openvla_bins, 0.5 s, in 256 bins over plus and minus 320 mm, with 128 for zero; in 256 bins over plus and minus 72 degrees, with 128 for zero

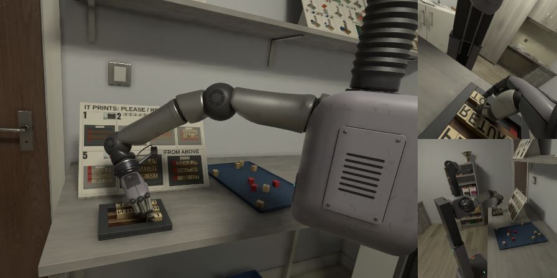R -149 192 638, 24 91 33, 39 22 -90, 7, tips 12 26 105, 13 54 105, 5 38 52, -8 36 47. Base. Camera 379, 10 -97 -23

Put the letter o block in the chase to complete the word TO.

128 128 128 128 128 128 46 128 122 129 127 134 129 128 128 128 128 128 128 128 128 128
